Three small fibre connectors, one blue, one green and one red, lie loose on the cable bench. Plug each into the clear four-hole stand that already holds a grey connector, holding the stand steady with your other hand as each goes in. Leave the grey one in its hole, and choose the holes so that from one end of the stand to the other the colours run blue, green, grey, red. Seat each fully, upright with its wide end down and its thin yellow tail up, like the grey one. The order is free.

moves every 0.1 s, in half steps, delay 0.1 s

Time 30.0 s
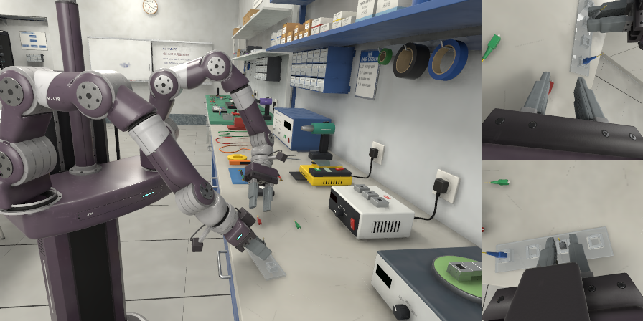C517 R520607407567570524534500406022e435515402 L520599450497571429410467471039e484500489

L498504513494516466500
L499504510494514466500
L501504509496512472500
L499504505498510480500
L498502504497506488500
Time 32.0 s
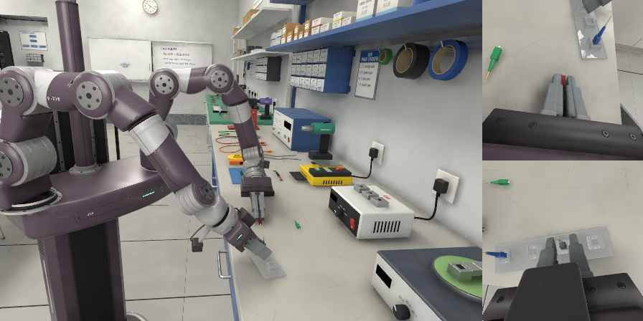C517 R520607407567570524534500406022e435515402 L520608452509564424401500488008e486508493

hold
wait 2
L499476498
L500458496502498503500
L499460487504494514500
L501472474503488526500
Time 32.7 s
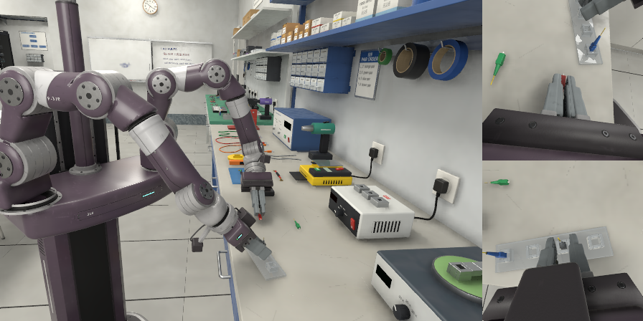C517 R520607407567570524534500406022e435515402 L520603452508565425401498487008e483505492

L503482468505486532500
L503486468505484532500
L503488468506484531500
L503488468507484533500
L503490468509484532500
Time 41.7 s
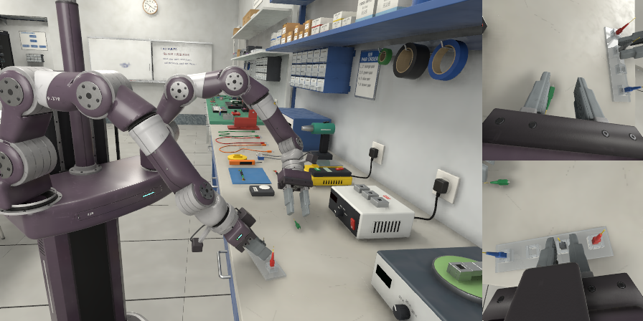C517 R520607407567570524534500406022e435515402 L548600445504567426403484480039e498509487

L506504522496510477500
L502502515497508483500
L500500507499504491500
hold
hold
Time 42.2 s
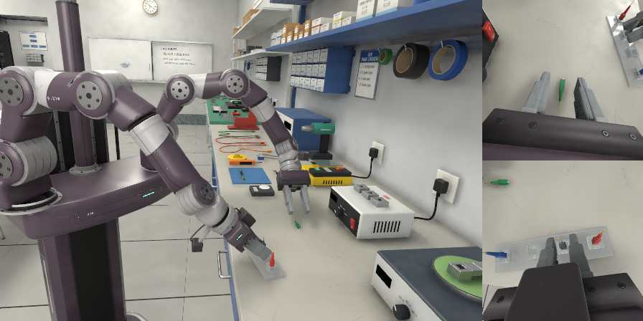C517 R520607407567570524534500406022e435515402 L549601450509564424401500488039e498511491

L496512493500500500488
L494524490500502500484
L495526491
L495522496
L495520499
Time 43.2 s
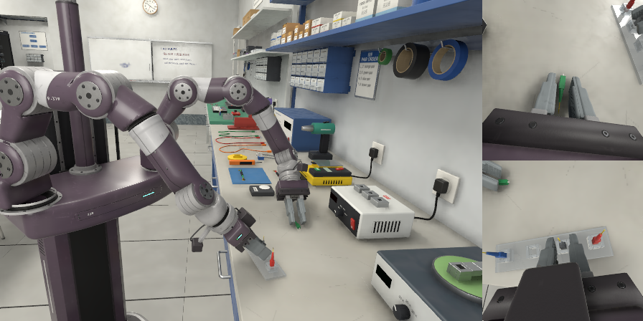C517 R520607407567570524534500406022e435515402 L548608448509564424401500489023e500516490

hold
hold
L498498501
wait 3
L497476499501498502500
L495454496500496504500
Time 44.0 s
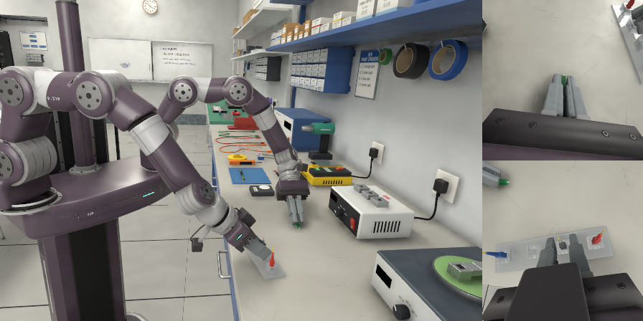C517 R520607407567570524534500406022e435515402 L548608448508564424401499489008e500517490

L490458490502494515500
L485474486504490528500
L482484485507486533500
L481486483508484534500
L480488481508484534500
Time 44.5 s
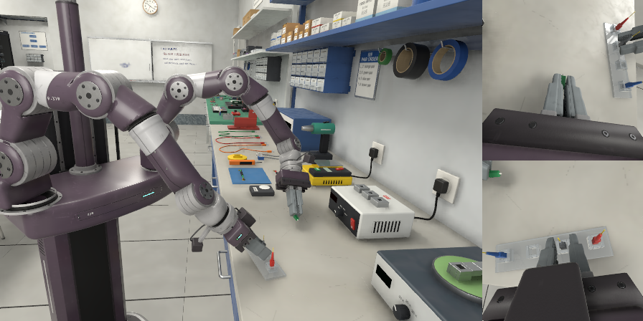C517 R520607407567570524534500406022e435515402 L546600445502569427404480479008e498509488

L481490483508484534500
L481490483510484533500
L481490483510484533500
L481490483512482532500
L481490483514482531500
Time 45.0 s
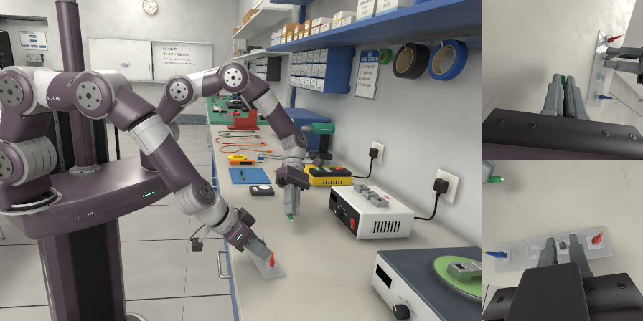C517 R520607407567570524534500406022e435515402 L541598441489574433420454462008e498506483

L481492483514484531500
L481492483514484531500
L481492483515482530500
L481492483517482529500
L481492483518482531500
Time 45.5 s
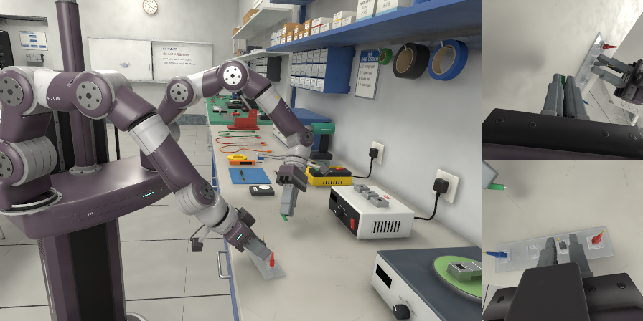C517 R520607407567570524534500406022e435515402 L536596436477577441444440443008e498505479

L482492485519482528500
L481494483519482528500
L481492483520482527500
L482494485520482527500
L481494483522482526500
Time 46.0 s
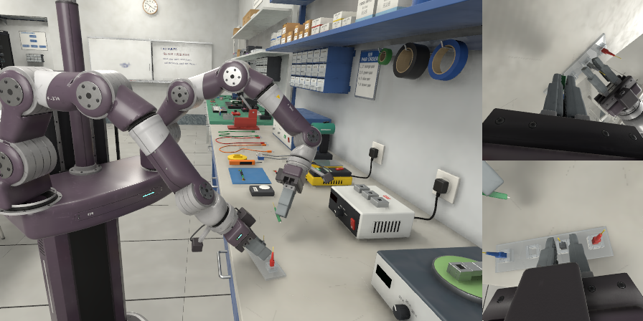C517 R520607407567570524534500406022e435515402 L532595432464580451471441425008e499505474

L481494483521482525500
L479494484523482524500
L480494486523482524500
L482496485525482523500
L482496485526480522500
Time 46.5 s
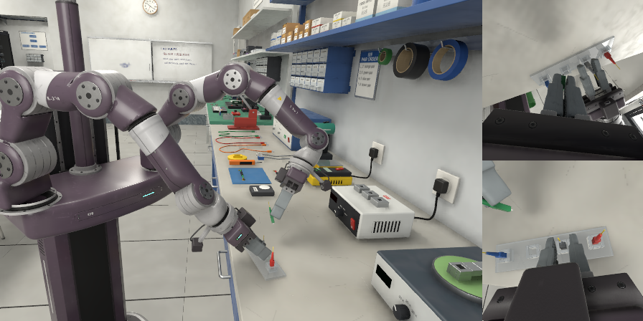C517 R520607407567570524534500406022e435515402 L527594428453579462498456410008e500507468

L481496483526480522500
L481496483525480520500
L481496483527480519500
L482498485527480519500
L482502485526482517500
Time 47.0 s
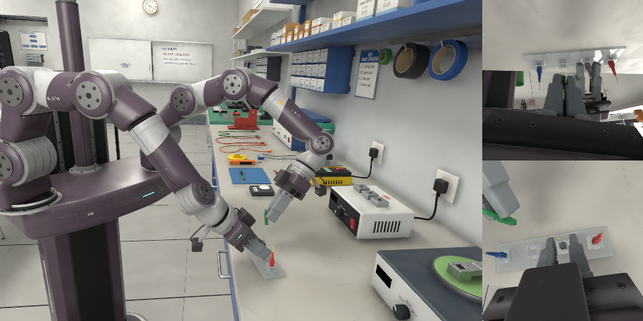C517 R520607407567570524534500406022e435515402 L523593424444578473522482404008e501510462

L478514485522484515500
L473524485518488511500
L475530489
L480528493503498501500
L488518495
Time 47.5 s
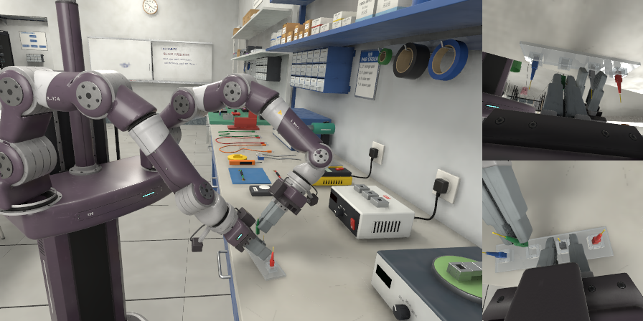C517 R520607407567570524534500406022e435515402 L517599421438576479532500405008e502514457

hold
hold
hold
L497502499
L497506499
L497510499
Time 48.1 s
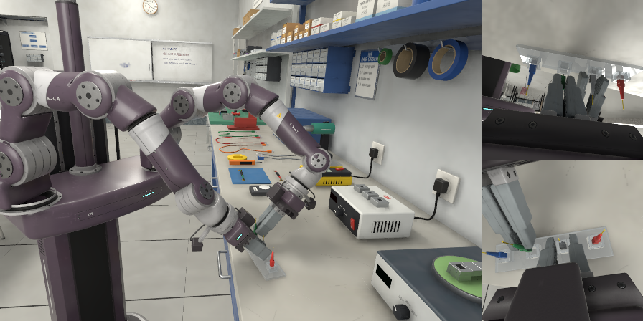C517 R520607407567570524534500406022e435515402 L516601420438576479533500405008e502515457

L498512501
L498512501
L497512499
L497512499
L497510499
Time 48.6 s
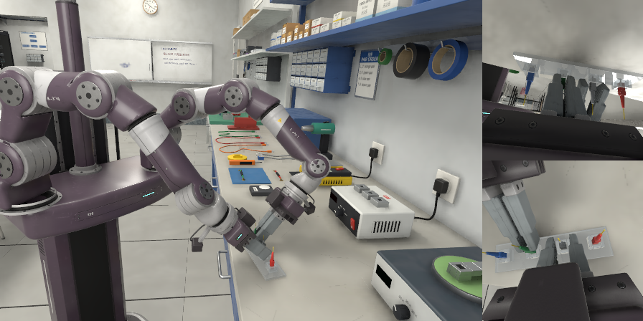C517 R520607407567570524534500406022e435515402 L516604420438576479533500405008e503517456

hold
L498502501
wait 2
L498502501502500499514
L498502501502500499510
hold
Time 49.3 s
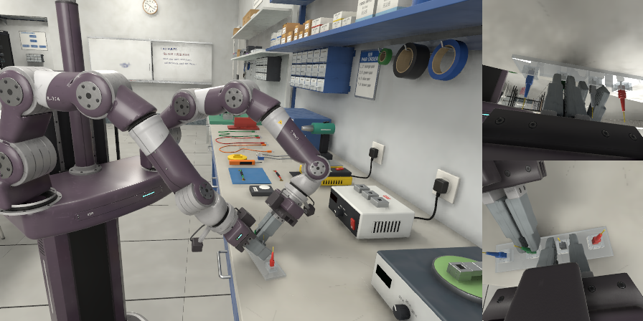C517 R520607407567570524534500406022e435515402 L516605420438576479533500406009e503518456

hold
L504492502
L515476505
L528454509500500500507
L538432513
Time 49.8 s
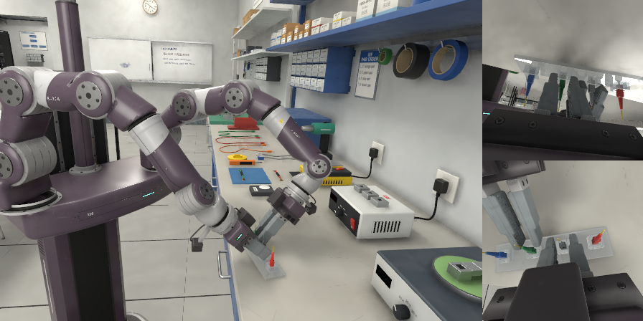C517 R520607407567570524534500406022e435515402 L518603421438576479533500406018e503518457

L540418516500500500506
L539408515
L532416512500500500504
L521438509
L512462505
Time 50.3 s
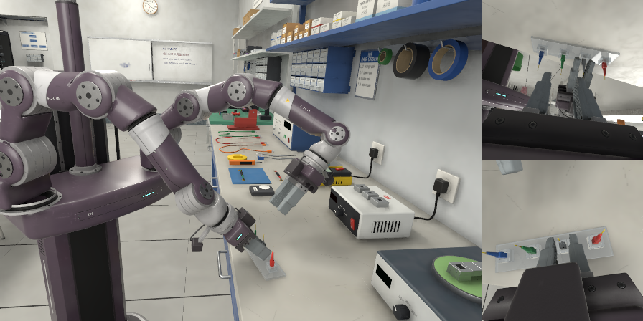C517 R520607407567570524534500406022e435515402 L529583424439576479533500406035e504514461

L504482502
hold
hold
hold
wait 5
R508502498
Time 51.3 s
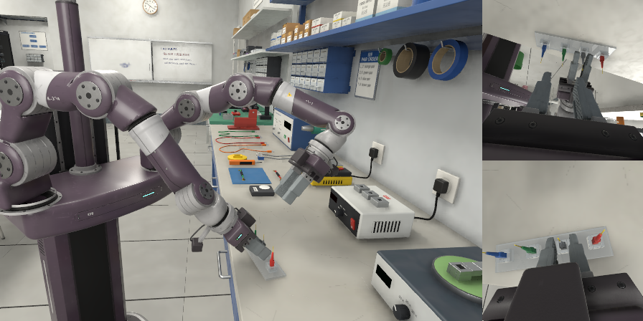C517 R520607407567570524534500406022e435515402 L531578425439576479533500406035e505514461

R527502494
R544500488
R556500486
R562500483
R562500483
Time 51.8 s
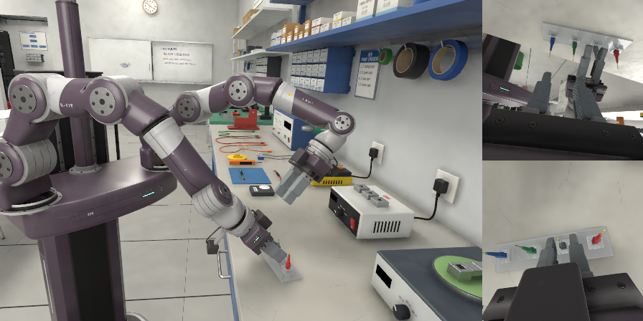C517 R530607405566571525535500406022e441517401 L531578425439576479533500406035e505514461

R562498483
R563498485
R564498484
R564500484
R558500485
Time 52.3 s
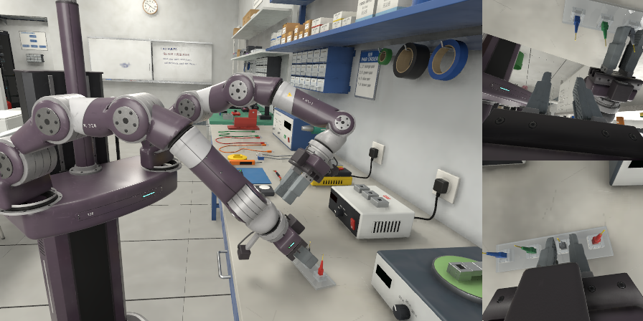C517 R548607400565572525535501406022e452525398 L531578425439576479533500406035e505514461

R546502487
R530502492
R513502495
hold
R500502500
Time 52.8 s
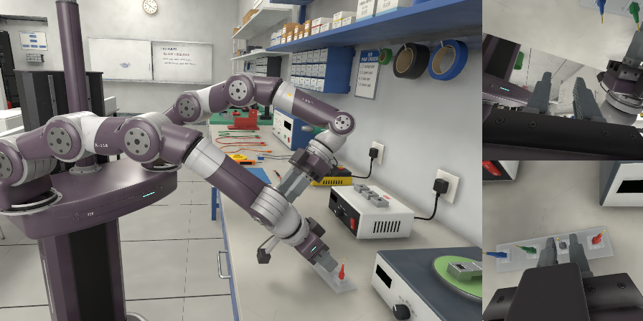C517 R557607398566571524534501406022e458534397 L531578425439576479533500406035e505514461

hold
hold
R498502501499500498514
R498502501499500498513
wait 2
R489486497
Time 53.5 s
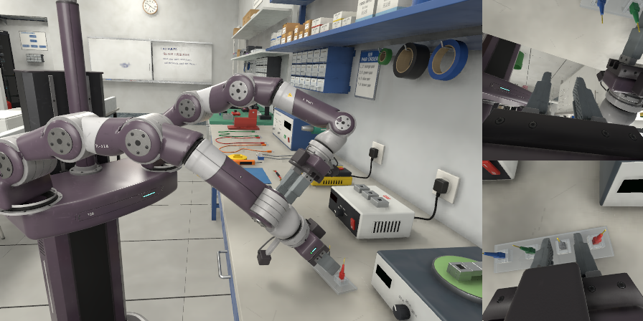C517 R557608398566571524534500406035e458535397 L531578425438576479533500406035e505514461

R474472492
R462452487
R457434486
R456422484
R457412486
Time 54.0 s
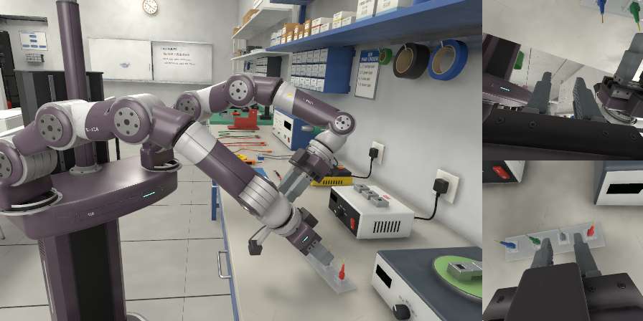C517 R551598395567570524534500406035e453523396 L531578425438576479533500406035e505514461

R462416487
R472436491
R483460494
R492482498
hold
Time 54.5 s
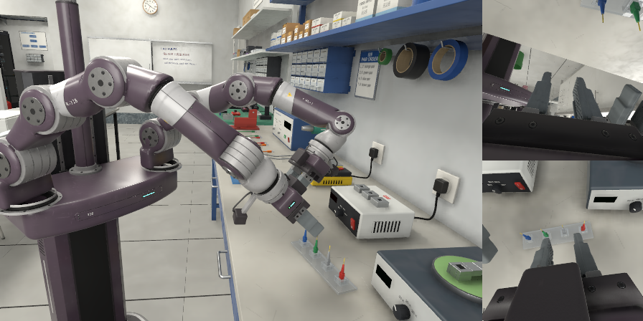C517 R543580393567571524534500406035e444508395 L531578425438576479533500406035e505514461

hold
hold
hold
hold
hold
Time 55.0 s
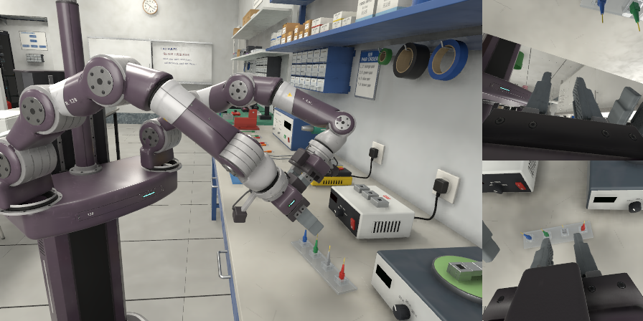C517 R543580393566571524534500406035e444508395 L531578425439576479533500406035e505514461

hold
hold
hold
hold
hold
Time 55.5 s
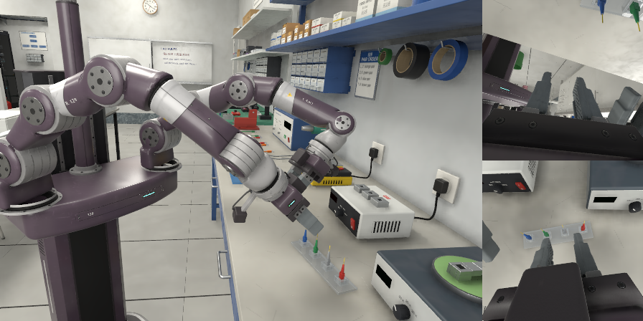C517 R543580393566571524534500406035e444508395 L531578425439576479533500406035e505514461

done
